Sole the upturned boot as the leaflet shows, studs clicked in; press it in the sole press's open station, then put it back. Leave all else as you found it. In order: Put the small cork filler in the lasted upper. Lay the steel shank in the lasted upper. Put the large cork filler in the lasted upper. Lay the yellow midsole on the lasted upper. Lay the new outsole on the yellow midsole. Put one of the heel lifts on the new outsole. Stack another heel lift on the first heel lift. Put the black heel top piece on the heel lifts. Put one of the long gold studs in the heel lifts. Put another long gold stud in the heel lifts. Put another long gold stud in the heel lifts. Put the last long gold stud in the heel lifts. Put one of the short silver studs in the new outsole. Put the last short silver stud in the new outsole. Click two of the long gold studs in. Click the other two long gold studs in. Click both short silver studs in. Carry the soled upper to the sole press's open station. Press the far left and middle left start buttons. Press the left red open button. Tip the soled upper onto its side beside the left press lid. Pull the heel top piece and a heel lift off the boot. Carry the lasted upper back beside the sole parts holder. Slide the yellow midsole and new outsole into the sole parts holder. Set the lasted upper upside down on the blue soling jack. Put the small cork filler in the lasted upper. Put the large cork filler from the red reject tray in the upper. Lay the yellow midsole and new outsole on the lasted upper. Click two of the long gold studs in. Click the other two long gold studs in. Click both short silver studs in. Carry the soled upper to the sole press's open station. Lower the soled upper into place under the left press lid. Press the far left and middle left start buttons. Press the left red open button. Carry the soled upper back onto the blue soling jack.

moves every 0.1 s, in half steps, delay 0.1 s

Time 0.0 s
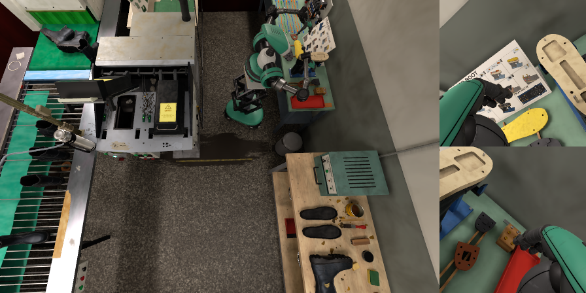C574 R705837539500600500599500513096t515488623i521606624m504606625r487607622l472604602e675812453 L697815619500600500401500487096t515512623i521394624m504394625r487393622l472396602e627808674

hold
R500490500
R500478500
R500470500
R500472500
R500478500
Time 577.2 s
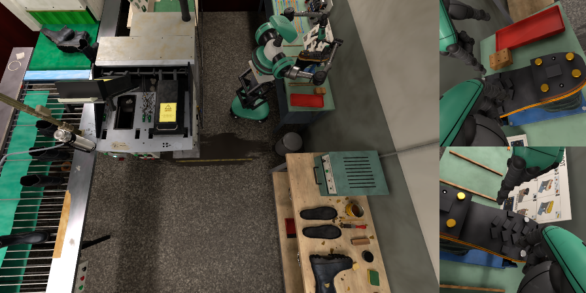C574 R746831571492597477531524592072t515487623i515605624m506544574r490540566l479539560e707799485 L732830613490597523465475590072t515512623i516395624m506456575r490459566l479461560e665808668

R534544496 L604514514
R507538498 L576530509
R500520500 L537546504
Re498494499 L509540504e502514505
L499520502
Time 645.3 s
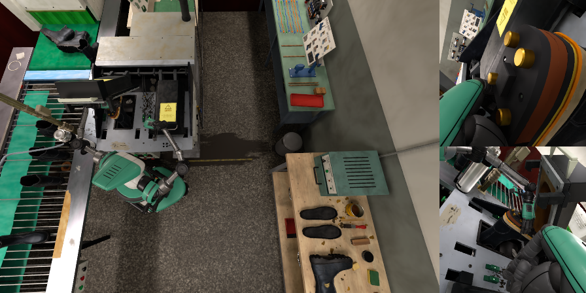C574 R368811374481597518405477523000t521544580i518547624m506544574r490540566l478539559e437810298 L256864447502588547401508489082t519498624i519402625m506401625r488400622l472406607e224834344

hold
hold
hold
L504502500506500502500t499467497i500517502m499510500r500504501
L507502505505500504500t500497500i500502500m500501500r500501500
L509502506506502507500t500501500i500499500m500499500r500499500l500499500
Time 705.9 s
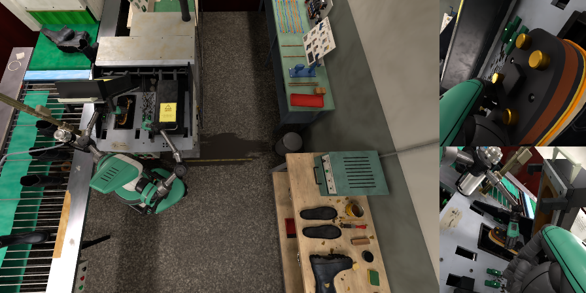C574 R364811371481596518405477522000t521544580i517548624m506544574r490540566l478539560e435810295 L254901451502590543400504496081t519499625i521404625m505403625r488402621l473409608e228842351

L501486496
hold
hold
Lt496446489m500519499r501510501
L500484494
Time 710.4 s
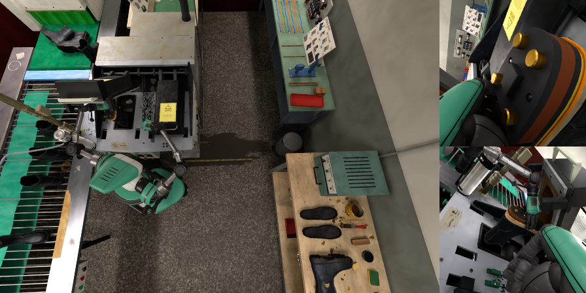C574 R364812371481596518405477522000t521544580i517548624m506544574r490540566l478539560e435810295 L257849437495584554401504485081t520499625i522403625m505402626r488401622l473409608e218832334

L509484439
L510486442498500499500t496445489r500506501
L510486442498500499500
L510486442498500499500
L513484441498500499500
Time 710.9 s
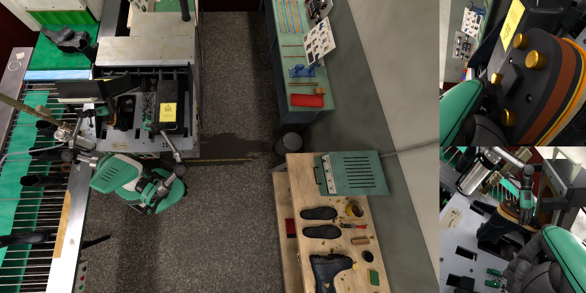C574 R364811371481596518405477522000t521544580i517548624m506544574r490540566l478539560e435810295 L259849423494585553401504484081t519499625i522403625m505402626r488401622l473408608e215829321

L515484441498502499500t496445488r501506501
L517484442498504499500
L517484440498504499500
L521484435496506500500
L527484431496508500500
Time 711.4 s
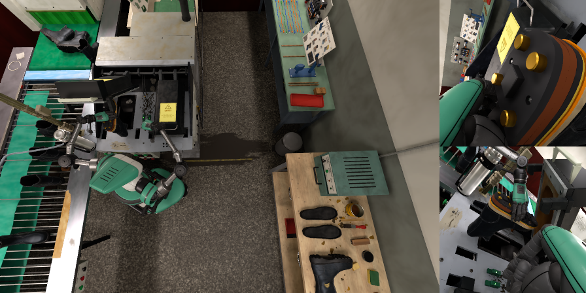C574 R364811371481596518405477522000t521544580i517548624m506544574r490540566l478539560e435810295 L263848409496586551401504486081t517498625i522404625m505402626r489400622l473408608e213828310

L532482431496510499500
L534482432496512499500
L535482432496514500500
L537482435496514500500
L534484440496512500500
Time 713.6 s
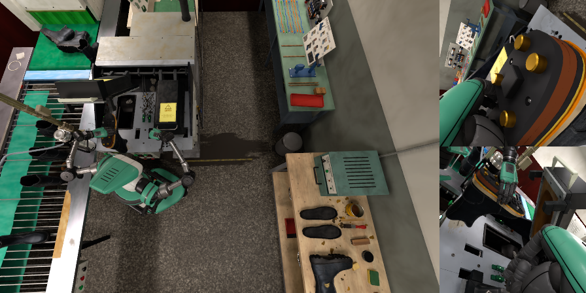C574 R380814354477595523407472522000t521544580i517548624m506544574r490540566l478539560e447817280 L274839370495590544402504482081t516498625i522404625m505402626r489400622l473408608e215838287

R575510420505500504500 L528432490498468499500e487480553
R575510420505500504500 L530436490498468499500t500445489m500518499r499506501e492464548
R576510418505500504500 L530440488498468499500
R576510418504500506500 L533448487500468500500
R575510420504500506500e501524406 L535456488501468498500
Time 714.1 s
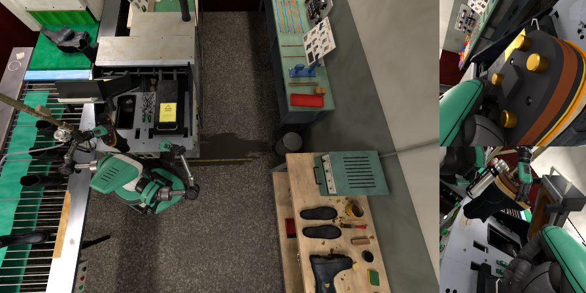C574 R399816335473592528408467521000t521544580i517548624m506544574r490540566l478539560e455826256 L280826368483591539411503454081t516499625i522403625m506402626r489400622l473408608e213831298

R575510420504500506500e493518409 L535466488501470498500
R573508419505498504500e487518413 L532474489501470498500
R573510419505500504500 L534482490500468500500
R574510422504500506500 L537486489500468500500
R574510422504500506500 L539492488502468501500t501445489m499518499
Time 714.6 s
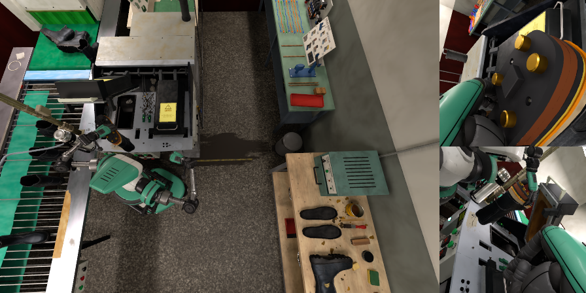C574 R420819314468589533410461520000t521544580i517548624m506544574r490540566l478539560e452833228 L289821366472591530430502429081t516498625i522403625m506402626r489400622l473408608e217813302

R571508425504500506500 L539494490503468499500e528434490
R559506437503500503500 L539496490503468499500e530438501
R543506452501500503500 L539498490501470498500e532440511
R523504475 L538498491500470500500e535436514
R508500490500498500500 L538496491500468500500e542434514
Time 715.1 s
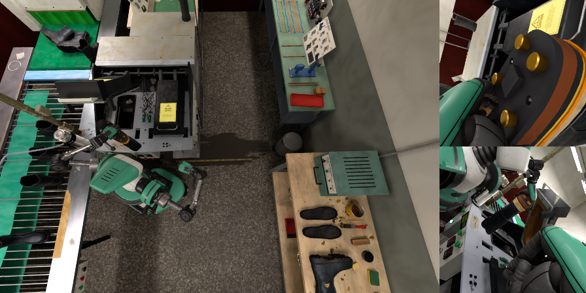C574 R433821301465587536412457519000t521544580i517548624m506544574r490540566l478539560e447835218 L297823364465591523450502413081t517498625i522403625m505402626r489400622l473408608e223800302

R503500497 L539496490501468498500e548436515
L539496490501468498500e552440514
L538496491500468500500e555442518
R499498497 L538496491500468500500e559446519
L538498491500470500500e558452521
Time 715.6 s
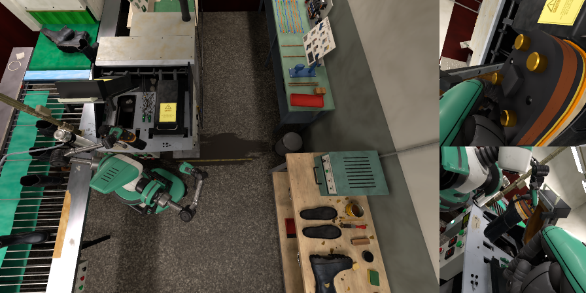C574 R433821300465587536412457518000t521544580i517548624m506544574r490540566l478539560e447835217 L306824362459591512477502403081t517499625i522403625m505402626r489400622l473408608e236784306

L536496491501470498500e557460531
L532496491498472499500e546472542
L524496493498478499500e536482544
L512494496500488500500e519492529
L505490498
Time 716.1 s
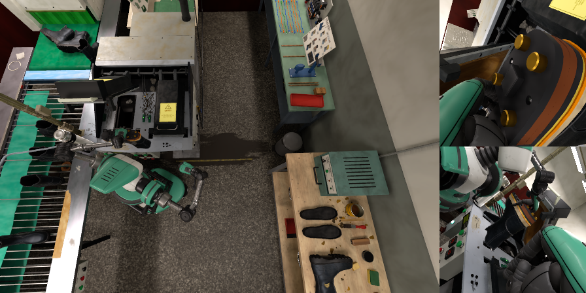C574 R433821300465587535412457518000t521544580i517548624m506544574r490540566l478539560e447835217 L313826360458591502500502400081t517499625i522403625m505402626r489400622l473408608e249776315

hold
hold
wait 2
R501500496 L501490498
L499492497
R501498496
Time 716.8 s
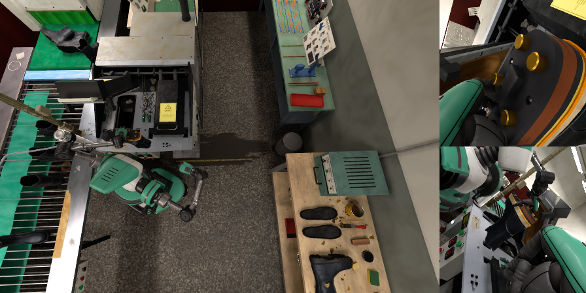C574 R433821300465587535412457518000t521544580i517548624m506544574r490540566l478539560e447835217 L313826360458591502501503400081t517499625i522403625m505402626r489400622l473408608e250775317

hold
hold
hold
B501499500
B502495499
B505490498
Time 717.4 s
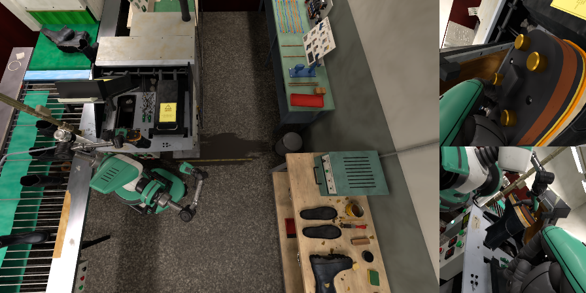C574 R434821300465587536411457518000t521544580i517548624m506544574r490540566l478539560e447835217 L313826360458591502500503400081t517499625i522403625m505402626r489400622l473408608e250775317

B508485497
B511480496
B514474495
B517469494
B519465493
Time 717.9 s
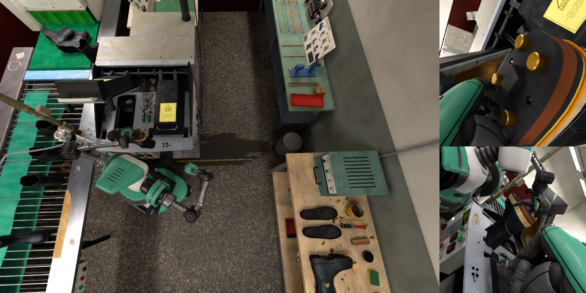C574 R445821299466587536412457520000t521544580i517548624m506544574r490540566l478539560e456835216 L325826360458591503499503400081t517499625i522403625m505402626r489400622l473408608e260775317

B521461492
B524456491
B526452490
B528448489
B529445489
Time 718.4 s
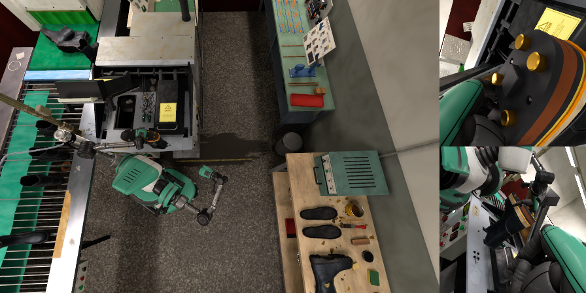C574 R471821294467587537412457522000t521544580i517548624m506544574r490540566l478539560e479835212 L354826360458591504496503400081t517498625i522403625m505402626r489400622l473408608e285775319

B531442488
B533439488
B534436487
B535434487
B536433486
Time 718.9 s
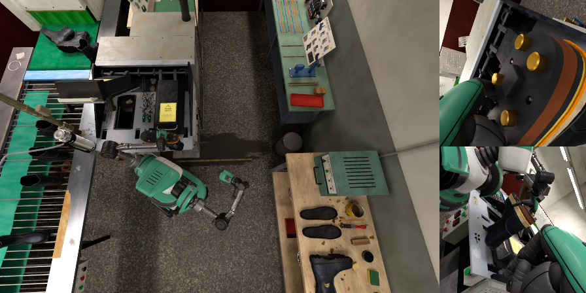C574 R508821287469587538413457526000t521544580i517548624m506544574r490540566l478539560e511835204 L393826358458591506492503400081t517498625i522403625m505402626r489400622l473408608e322775320

B537432486
B536432486
B536431487
B537431486
B537431486
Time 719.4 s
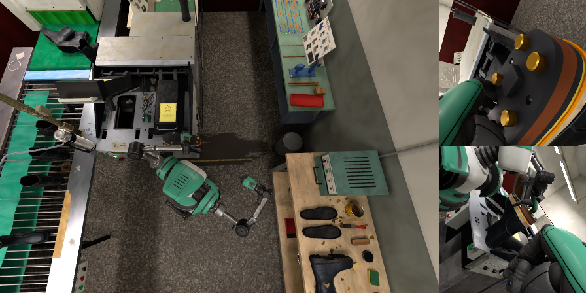C574 R549821277471587540415457530000t521544580i517548624m506544574r490540566l478539560e547835194 L438826353459591508487503401081t517498625i522403625m505402626r489400622l473408608e365775319

B536433486
Lt499445489r501506500 B535434487
B534436487
B533438488
B532440488
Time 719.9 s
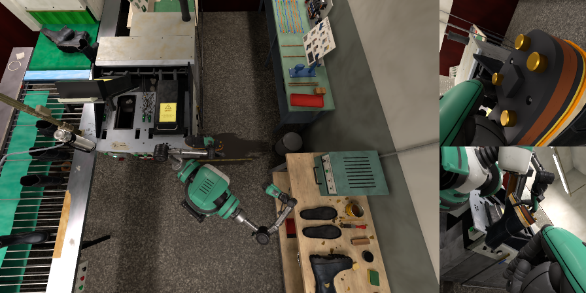C574 R588821265472587541417457534000t521544580i517548624m506544574r490540566l478539560e583835182 L481826346459591510482503402081t517499625i522403625m505402626r489400621l473408608e407775316

Lr500507501 B531443489
B529447489
B527451490
B524454490
B522458492
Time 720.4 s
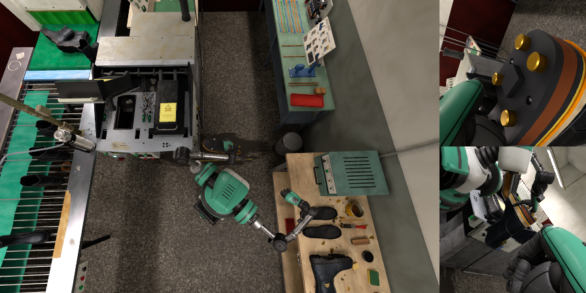C574 R620821254474587542418457538000t521544580i517548624m506544574r490540566l478539560e612835171 L516826340459591512478503402081t517499625i522403625m505402626r489400621l473408608e441775312

B520463493
B518468494
B515472494
B512477495
B509483496
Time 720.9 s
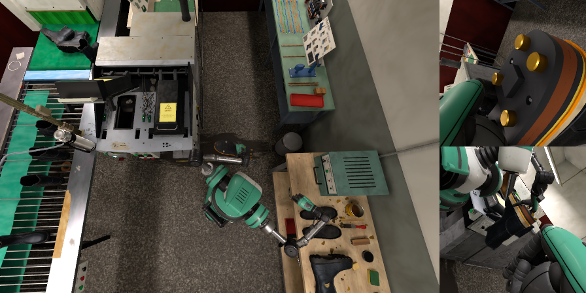C574 R639821246475587543419457540000t521544580i517548624m506544574r490540566l478539560e630835163 L537826334460591512476503403081t517499625i522403625m505402626r489400621l473408608e463775308

B507488497
B504493499
B502497498
B500499493
B501498483
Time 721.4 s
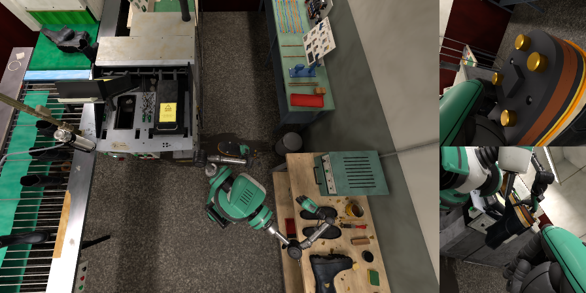C574 R644821244475587543419457540000t521544580i517548624m506544574r490540566l478539560e636835161 L543826333460591513475503403081t517499625i522403625m505402626r489400621l473408608e470775307

B502497473
B504495463
B504493454
B505492445
B505492438
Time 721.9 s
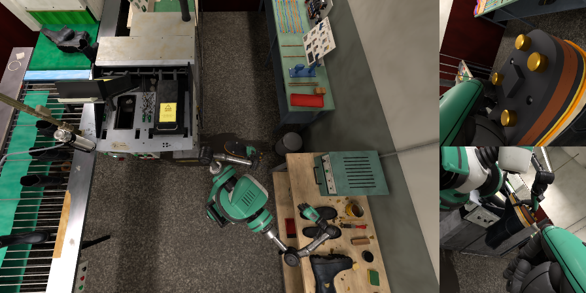C574 R647821230481587546425457550000t521544580i517548624m506544574r490540566l478539560e630835149 L557826330462591518463502407081t517499625i522403625m505402626r489400621l473408608e480775312

B506491432
B506490426
B507489421
B507488418
B507488416
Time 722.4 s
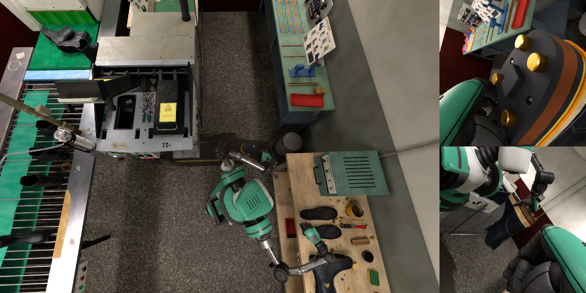C574 R647821198493587549440457568000t521544580i517548624m506544574r490540566l478539560e610835126 L586826319468591527441503420081t517499625i522403625m505402626r489400621l473408608e506775321

B507488414
B507488414
B507488416
B506489418
B506489422
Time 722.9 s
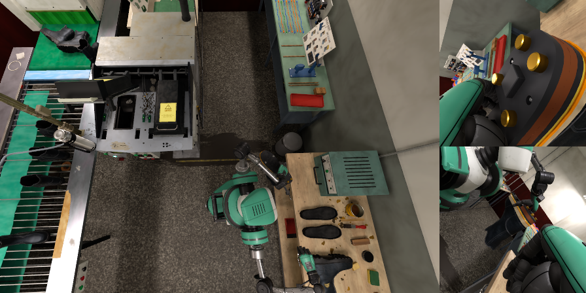C574 R637821163509587549463457582000t521544580i517548624m506544574r490540566l478539560e580835105 L615826296477591535419503441081t517499625i522403625m505402626r489400621l473408608e539775322

B506490427
B506491433
B505492439
B505493447
B504494455
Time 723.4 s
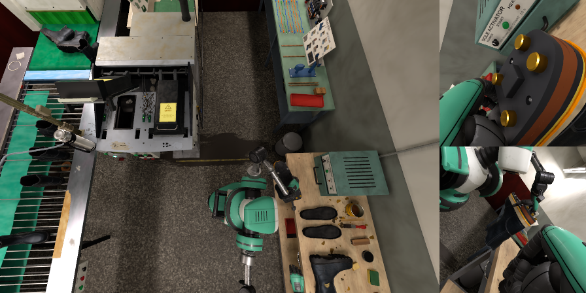C574 R621821137520587545484457589000t521544580i517548624m506544574r490540566l478539560e551835095 L632826272486591540407503463081t517499625i522403625m505402626r489400621l473408608e566775315

B503495464
B502496474
B502498484
hold
hold
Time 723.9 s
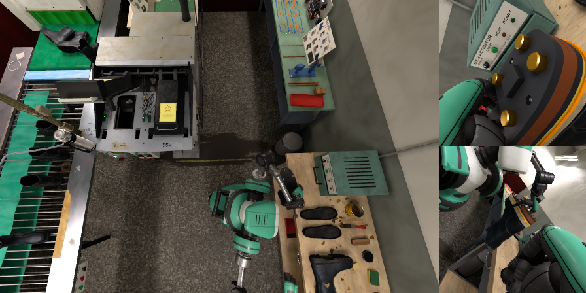C574 R612821128525587543494457590000t521544580i517548624m506544574r490540566l478539560e537835093 L638826260491591541404503472081t517499625i522403625m505402626r489400621l473408608e578775310

hold
hold
hold
hold
hold
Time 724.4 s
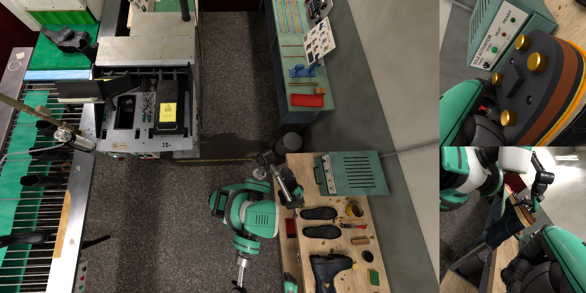C574 R613821128525587543493457590000t521544580i517548624m506544574r490540566l478539560e537835093 L638826261491591541404503472081t517499625i522403625m505402626r489400621l473408608e578775310

hold
R496496500 L496488499
R494486500e496484500 L494476498e494486498
R494468500499500497500e492462503 L494458498501500498500e492466499
R493450502e493448502 L494440498t502445489r499508501e492450499
R493442502e500448500 L494434500e496448499
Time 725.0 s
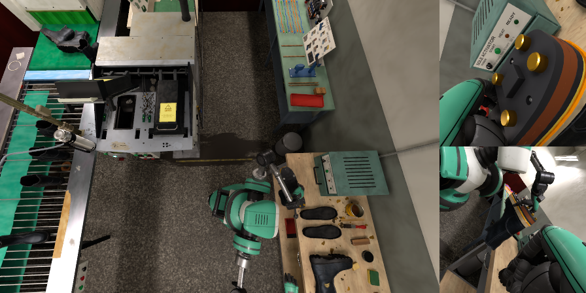C574 R612817128525587543493457590000t521544580i517548624m506544574r490540566l478539560e536831093 L637822261491591541404503472081t517499625i522403625m505402626r489400621l473408608e578773310

R496448500e503452499 L496440499e500450500
R501458498e500454500 L501448498e500452500
R503462499e500456500 L501454496e501452498
R503466499499500502500e502460501 L501456496e503452497
R501474498e496458500 L501464496500500500500t498445489e504452495
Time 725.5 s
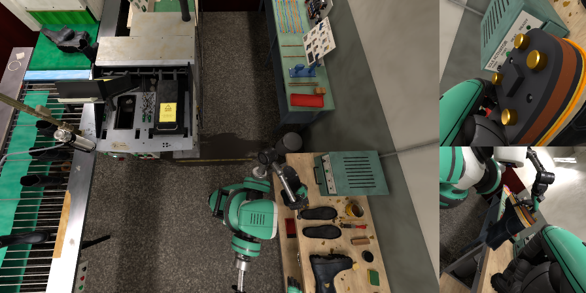C574 R612804129525587543493457590000t521544580i517548624m506544574r490540566l478539560e536819093 L637810261491591541404503472081t519499625i522403625m505402626r488401622l473408608e577760310

R501490498 L501480496e505470498
Le504490500
hold
hold
hold
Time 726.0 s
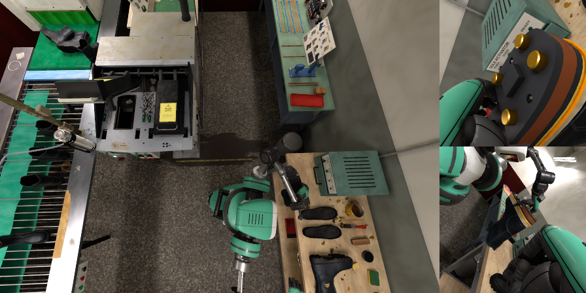C574 R613803129525587543493458590000t521544580i517548624m506544574r490540566l478539560e536814093 L638808261491591541404503472081t519499625i522403625m505402626r488401622l473408608e579754310

L498488495500510500500t497445489r500507501e513510516
L498488488500522500500e527522530
L501488487500528500500e535530537
L503488486500530500500e531530536
L501488486501532498500e522528532
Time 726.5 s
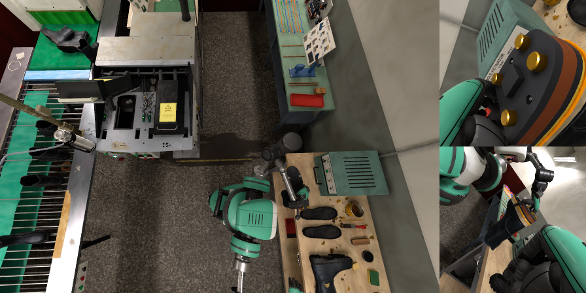C574 R613803129525587543493458590000t521544580i517548624m506544574r490540566l478539560e536814093 L638807259497591542401502487081t518499625i522404625m505402626r488400622l473408608e583758314

L500488483499534497500e510524528
L500488485498534499500e503522525
L500486485500534500500
L500486485500532500500
L501488486501532498500
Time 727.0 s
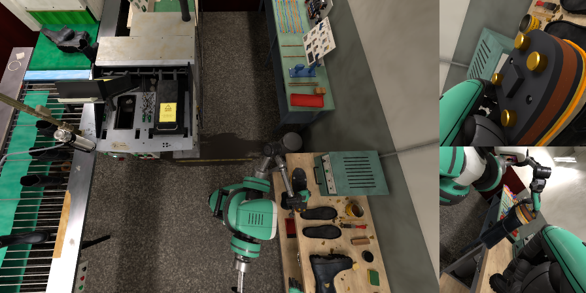C574 R613802129525587543493458590000t521544580i517548624m506544574r490540566l478539560e536814093 L640807255509591541402502517081t518499625i522404625m505402626r488400622l473408608e587765322

L501488486501532498500
L501488486499534497500
L501488486498534499500
L501488487500534500500t497445489r501507501
L501488487500532500500
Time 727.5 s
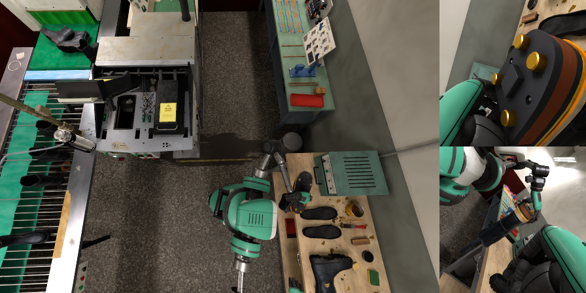C574 R613802129525587543493458590000t521544580i517548624m506544574r490540566l478539560e536814093 L642807252521591536411502546081t518499625i522404625m505402626r488400622l473408608e589771328

L501488487499532497500
L500488485499532497500
L499488487500534500500
L501488487500534500500
L503488488501532498500
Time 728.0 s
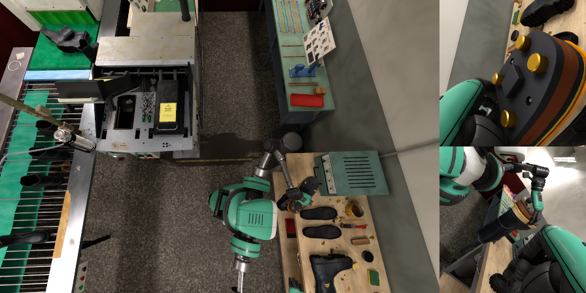C574 R613802128525587543493458590000t521544580i517548624m506544574r490540566l478539560e536814093 L643807248531591529429502570081t516499625i522404625m505402626r489400622l473408608e591779333

L503488488499532497500
L501488487498534499500t500445489
L501488487500534500500
L501488487500532500500
L501490487500532500500
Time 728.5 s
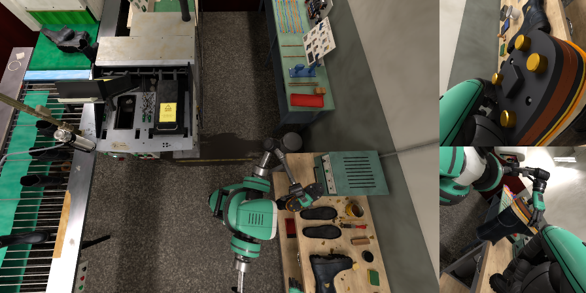C574 R613802129525587543493458590000t521544580i517548624m506544574r490540566l478539560e536814093 L645806245538591518452502588081t516499625i522404625m505402626r489400622l473408608e593786336

L501490487499534497500
L500490489499534497500
L499488491498532499500
L496490490500532500500
L496490490501534498500
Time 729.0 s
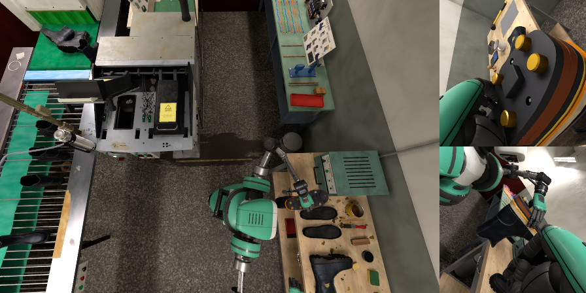C574 R613802129525587543493458590000t521544580i517548624m506544574r490540566l478539560e536814093 L646806241541591506480503598081t516499625i522404625m505402626r489400622l473408608e595790337

L494488489499534497500
L493488491498532499500
L491490490500532500500
L491492490500534500500
L491490490501534498500
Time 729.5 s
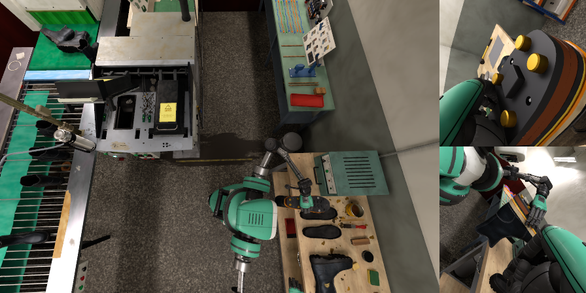C574 R613802129525587543493458590000t521544580i517548624m506544574r490540566l478539560e536814093 L645806238541591493510503599081t516499625i522404625m505402626r489400622l473408608e597792337

L488490491501534498500t501445489
L488490491500532500500
L488490491500532500500
L490490492498534499500
L488490491498534499500
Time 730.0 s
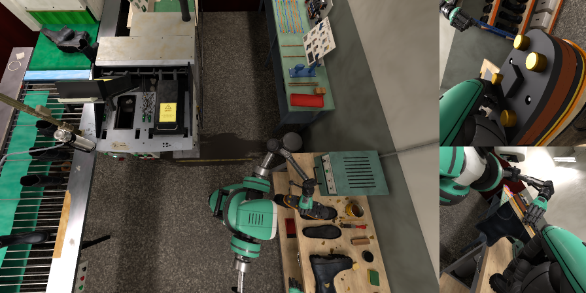C574 R613802129525587543493458590000t521544580i517548624m506544574r490540566l478539560e536814093 L643806235538591482539502592081t518499625i522404625m505402626r489400622l473408608e600791335

L490492492500534500500e522498489
L488490491501532498500e523496485
L490490492500532500500e521492485
L490490492500534500500e517486483
L490490492500534500500
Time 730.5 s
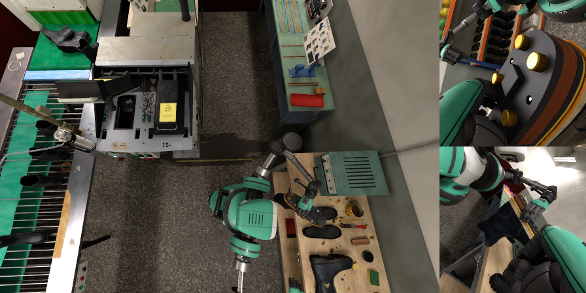C574 R613802128525587543493458590000t521544580i517548624m506544574r490540566l478539560e536814093 L641806232530591471565503576081t518499625i522404625m505402626r489400622l473408608e606790332

L489492489500534500500
L491490490498532499500
L491492490500532500500
L490490492501532498500
L490490492501534498500
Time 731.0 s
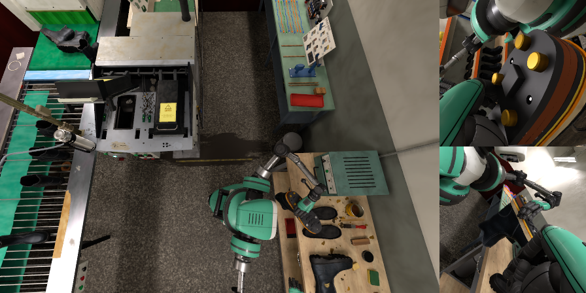C574 R613802128525587543493458590000t521544580i517548624m506544574r490540566l478539560e536814093 L639806229520591463584503554081t518499625i522404625m505402626r489400622l473408608e611786327

L490490492500534500500
L491490490500534500500
L491490490500532500500
L493492491500532500500e531504471
L491492490500532500500e536512469
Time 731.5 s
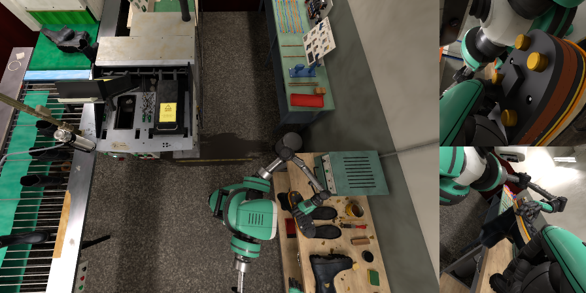C574 R613802128525587543493458590000t521544580i517548624m506544574r490540566l478539560e536814093 L638806227509591459596503526081t518499625i522403625m505402626r489400622l473408608e617783319

L493492491498534499500
L493490491498534499500
L491490490500532500500e527502465
L490490492500528500500
L494492493500522500500
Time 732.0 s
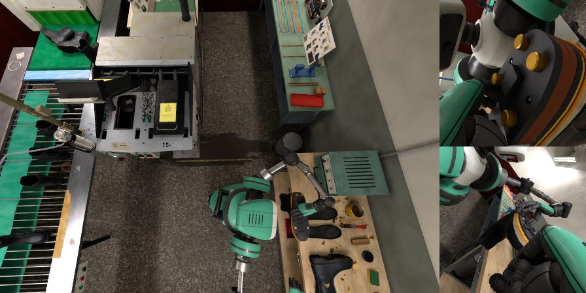C574 R613802128525587543493458590000t521544580i517548624m506544574r490540566l478539560e536814093 L636806224496591458600503497081t518499625i522403625m505402626r489400622l473408608e625785311

L496490499501512498500
hold
L497490503500500500500
hold
Lt498445489
